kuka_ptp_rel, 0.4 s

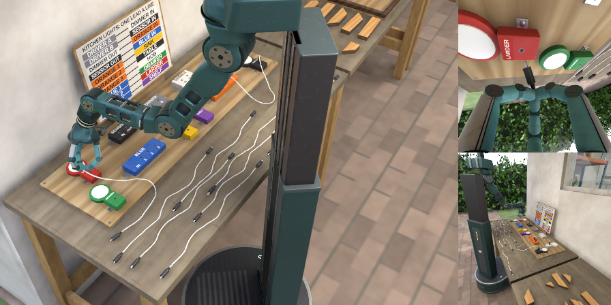R joints 26 24 71 10 -72 -137, 539 -113 92, 14 58 -80, -50 74 45, 0, tips 0 -6 136, 6 4 137, -7 4 137. Torso joints 833. Base. Camera 185 1076 1346, -7 -70 -71, -100 9 1

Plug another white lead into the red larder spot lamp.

PTP_REL {A1 -0.07, A2 0.31, A3 -1.09, A4 0.13, A5 0.82, A6 -0.29}
GRIP(17.2)
SET_thumb({thumb_x 0.0, thumb_y -7.3, thumb_z 9.8})
SET_index({index_x 7.6, index_y 4.0, index_z 15.9})
SET_middle({middle_x -7.8, middle_y 4.4, middle_z 15.9})
